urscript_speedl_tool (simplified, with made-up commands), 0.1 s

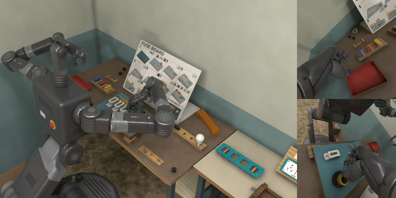R -63 1180 1375, 0 100 -1, -100 0 9, 7, tips 17 31 107, 18 62 108, 6 44 67, -10 42 60, -21 40 54. L -435 1098 1768, 0 100 0, -74 0 -67, 28, tips 15 -25 124, 24 -68 125, 6 -68 126, -10 -40 66, -22 -39 59. Base. Camera 1272, 1 62 79, 100 -1 0

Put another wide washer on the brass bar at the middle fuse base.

right: speedl(in_tool([-0.177, 0.089, -0.023, 0.00, 0.00, 0.00]), a=5)
right: rq_move(245)
right: set_thumb([0.000, 0.000, 0.000])
right: set_index([0.000, 0.000, 0.000])
right: set_middle([0.000, 0.000, 0.000])
right: set_ring([0.000, 0.000, 0.000])
right: set_little([0.000, 0.000, 0.000])
left: speedl(in_tool([0.000, 0.000, 0.000, 0.00, 0.00, 0.00]), a=5)
left: rq_move(182)
left: set_thumb([0.000, 0.000, 0.000])
left: set_index([0.000, 0.000, 0.000])
left: set_middle([0.000, 0.000, 0.000])
left: set_ring([0.000, 0.000, 0.000])
left: set_little([0.000, 0.000, 0.000])
set_base([0.000, 0.000, 0.00])
